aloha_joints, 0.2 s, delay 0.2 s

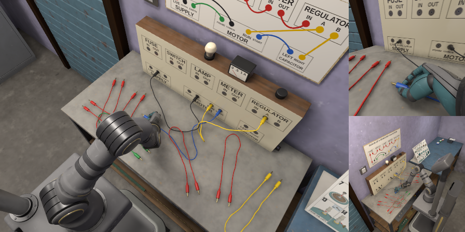R joints 18 45 15 122 -54 -37 62, 484 114 810, 2 67 -74, 100 -2 0, 1, tips 15 29 103, 14 49 104, 5 36 54. Torso joints 544. Base. Camera 144 -317 1739, 39 32 -86, 63 -78 0
[0.321, 0.782, 0.263, 2.126, -0.936, -0.638, 1.087, 0.02, 0.015, 0.029, 0.103, 0.014, 0.049, 0.104, 0.005, 0.036, 0.054, 0.544, 0.000, 0.000, 0.000]

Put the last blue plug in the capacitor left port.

[0.398, 0.519, 0.275, 2.271, -0.904, -0.581, 1.193, 0.00, 0.014, 0.031, 0.103, 0.014, 0.047, 0.103, 0.005, 0.037, 0.053, 0.544, 0.000, 0.000, 0.001]
